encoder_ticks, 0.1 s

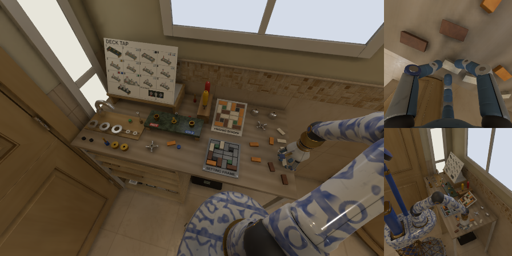R joints 46 42 26 109 -29 36 -7, 455 -190 29, -1 1 -100, 100 8 -1, 29, tips 0 -21 147, 21 12 147, -20 12 147. Torso joints 585. Base. Camera 12 170 751, 58 15 -80, 25 -97 0
2572,2521,2340,3291,1721,2463,1970,29,0,-21,147,21,12,147,-20,12,147,585,0,0,2048

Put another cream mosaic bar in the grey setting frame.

2567,2532,2332,3289,1716,2452,1973,20,0,-16,147,17,10,147,-15,9,147,585,0,0,2048
